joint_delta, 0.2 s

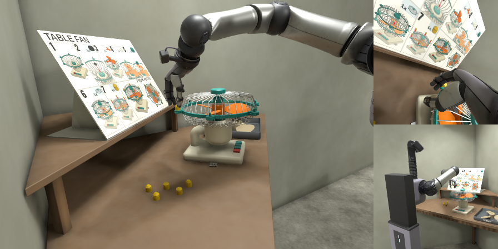R joints 117 22 66 87 -101 -87 103, 576 -68 980, 0 0 -100, 74 -67 0, 26, tips 12 20 105, 20 58 105, 5 58 105, -8 33 56. Torso joints 714. Base. Camera 349 541 1096, 30 -92 -27, -95 -30 -4

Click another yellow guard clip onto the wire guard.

R459456506538462537527501t500500500i500500500m500500500r500500500 B500500500
